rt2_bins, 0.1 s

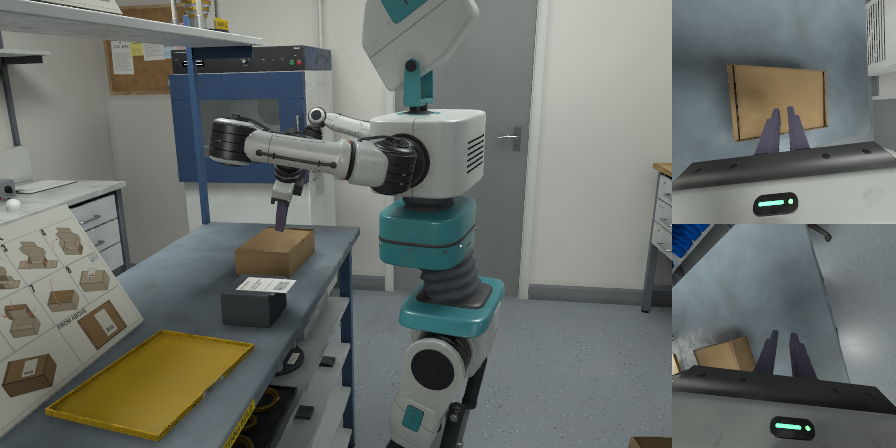R 605 -327 1024, 18 39 -91, -23 -88 -42, 22. L 453 17 1006, 36 -31 -88, 26 -87 42, 14. Base. Camera -331 1261 1400, 43 -86 -26, -90 -44 -3

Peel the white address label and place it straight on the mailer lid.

0 133 122 129 117 127 128 212 130 140 134 101 121 140 227 128 128 128
